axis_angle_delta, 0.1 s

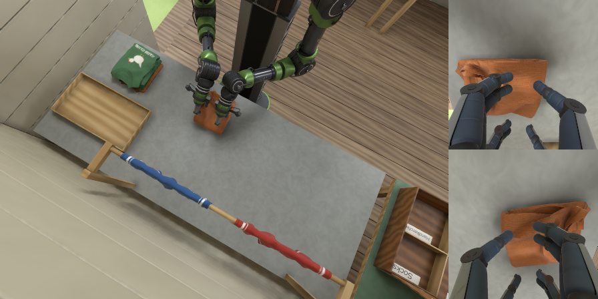R 399 -58 89, 6 0 -100, -100 -2 -6, 33, tips 0 -25 145, 12 24 147, -12 24 147. L 395 57 89, 6 0 -100, 100 3 6, 33, tips 0 25 145, 12 -24 146, -12 -25 146. Base. Camera 783 235 1157, -23 -8 -97, -50 86 5

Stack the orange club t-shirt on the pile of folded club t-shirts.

right position: 3.8 0.1 -1.5; rotation: -0.03 1.00 -0.08 6.4; gripper: 3.3; thumb: 0.0 0.0 0.0; index: 0.0 0.0 0.0; middle: 0.0 0.0 0.0
left position: 3.9 0.3 -1.6; rotation: -0.03 1.00 -0.08 6.4; gripper: 3.3; thumb: 0.0 0.0 0.0; index: 0.0 0.0 0.0; middle: 0.0 0.1 0.0
base: 0.0 0.0 0.0
